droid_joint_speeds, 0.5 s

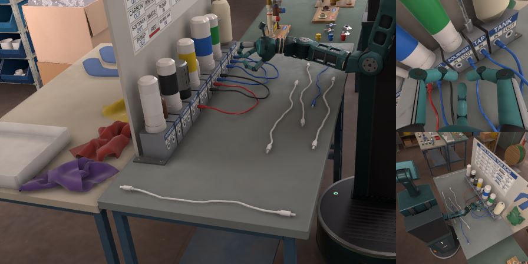R joints 104 6 95 89 -26 68, 2 -557 91, -12 -89 -43, -45 44 -78, 19, tips 0 -18 136, 15 9 136, -15 9 136. Torso joints 661. Base. Camera 1778 -41 850, -80 -33 -50, -32 94 -12

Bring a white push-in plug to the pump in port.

[0.01, -0.17, 0.53, -0.48, -1.04, 0.86, 0.86, 0.000, 0.000, 0.000, 0.000, 0.000, 0.000, 0.000, 0.000, 0.000, 0.000, 0.000, 0.000, 0.000]
